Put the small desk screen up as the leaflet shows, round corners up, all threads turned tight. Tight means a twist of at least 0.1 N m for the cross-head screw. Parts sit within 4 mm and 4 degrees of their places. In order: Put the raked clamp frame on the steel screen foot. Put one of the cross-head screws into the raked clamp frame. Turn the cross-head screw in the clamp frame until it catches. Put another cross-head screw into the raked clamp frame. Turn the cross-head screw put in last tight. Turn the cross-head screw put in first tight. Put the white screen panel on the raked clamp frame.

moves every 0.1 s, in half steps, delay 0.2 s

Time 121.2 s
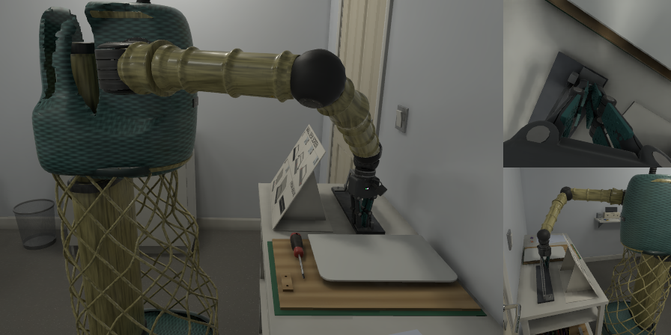C518 R589632542500600500402500481009e533515454

hold
R498502502500496500510
R498502502500494500505
R496500501500470500500
R491500498500432500500e498504490
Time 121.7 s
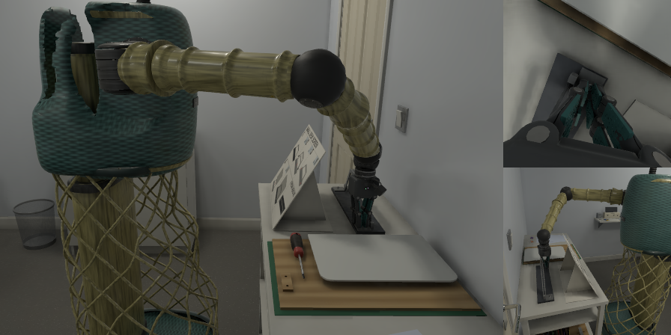C518 R589632543500600500402500480015e533515454

R487498495500406502500
R488498491500398502500
R491498490502398500500
R493500489502398500500
R495500487500398500500
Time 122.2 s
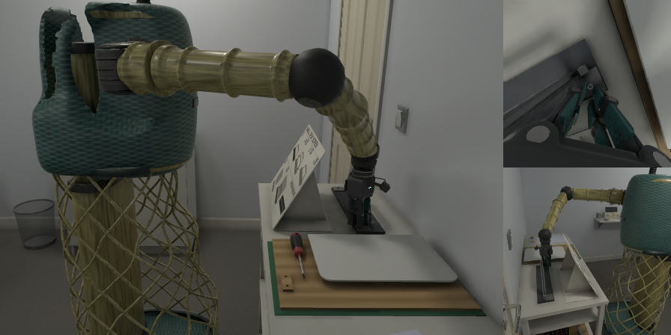C518 R587632541500600500447500415015e532515452

R499500486500400500500e493502487
R501498485500400502500
R503500487500402502500
R506500488500402500500
R508498490500402500500
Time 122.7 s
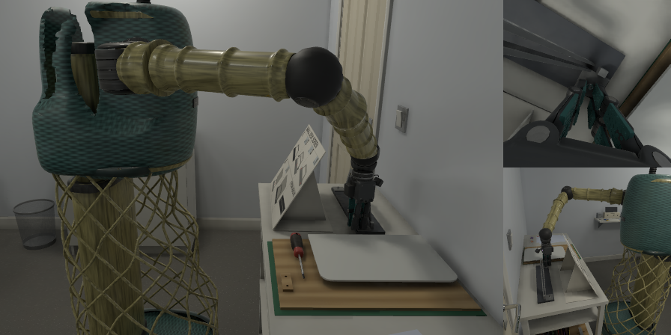C518 R586632537500600500539501408015e530514449

R510498491500402500500
R511500493500404500500e500502500
R511502495500404500500e500510498
R512502497500402500500
R512502499500408500500
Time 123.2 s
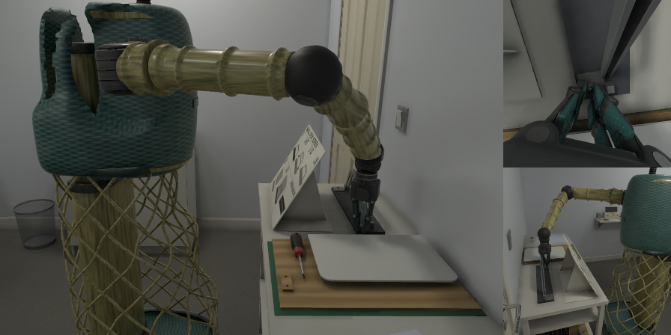C518 R589632535500600500597500475015e530514448

R508504500500444500500
R502502502500480500500
hold
hold
R498502502498504500493
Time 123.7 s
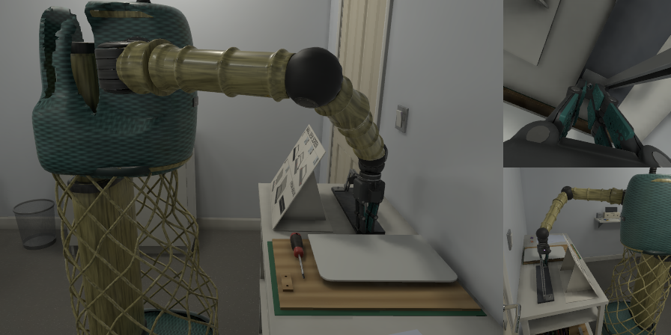C518 R591632534500600501598500519015e530514449

R497502503498514500493
R492502502500548500486
R488502503500582500500
R487502505500596500500
R487502507500598500500e497502495
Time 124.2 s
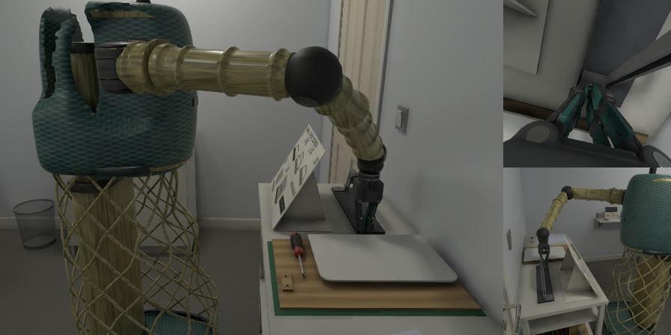C518 R589632534500600500599500486009e530514449

R488502509500600500500e499508496
R490502510500600500500
R491502512500600500500
R493502514500600500500
R495502515500600500500
